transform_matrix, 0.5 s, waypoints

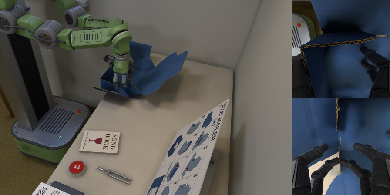R 598 -115 82, 4 6 -100, 2 100 6, 53, tips 18 -35 146, 18 34 146, -18 3 141, -18 -11 147. L 516 71 13, 7 0 -100, 100 -2 7, 80, tips 18 49 146, 18 -47 146, -18 -48 147, -18 57 146. Base. Camera 922 -951 802, -18 72 -67, 95 30 6
right matrix: -0.999 0.018 0.042 0.598 0.021 0.998 0.064 -0.115 -0.041 0.065 -0.997 0.082; gripper: 0.053; thumb: 0.018 -0.035 0.146; index: 0.018 0.034 0.146; middle: -0.018 0.003 0.141; ring: -0.018 -0.011 0.147
left matrix: 0.018 0.998 0.066 0.516 1.000 -0.018 -0.004 0.071 -0.003 0.066 -0.998 0.013; gripper: 0.080; thumb: 0.018 0.049 0.146; index: 0.018 -0.047 0.146; middle: -0.018 -0.048 0.147; ring: -0.018 0.057 0.146
base: 0.000 0.000 0.000

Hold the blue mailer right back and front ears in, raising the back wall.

right matrix: -0.999 0.018 0.038 0.552 0.020 0.998 0.066 -0.116 -0.037 0.066 -0.997 0.050; index: 0.018 0.035 0.146; middle: -0.018 -0.009 0.134; ring: -0.018 0.004 0.141
left matrix: 0.018 0.999 0.040 0.514 1.000 -0.018 -0.005 0.072 -0.004 0.040 -0.999 0.005; thumb: 0.018 0.049 0.147; middle: -0.018 -0.049 0.147; ring: -0.018 0.055 0.147
base: 0.001 0.000 0.000
